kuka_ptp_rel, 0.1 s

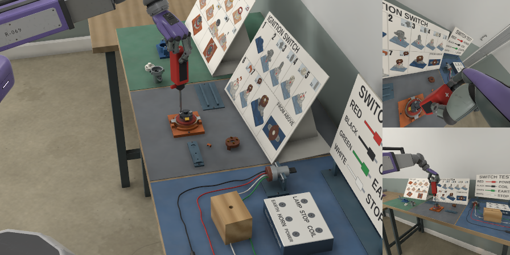R joints -25 102 103 -30 -82 55, 666 196 251, -3 -1 -100, 86 -51 -2, 34, tips 28 20 122, 21 71 123, 5 67 122, -8 29 64, -17 31 56. Torso joints 697. Base. Camera 1029 -1370 1153, -17 79 -58, 98 19 -3

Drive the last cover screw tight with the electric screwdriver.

GRIP(19.1)
SET_thumb({thumb_x -2.5, thumb_y -1.2, thumb_z 0.8})
SET_middle({middle_x 0.1, middle_y 0.4, middle_z 1.4})
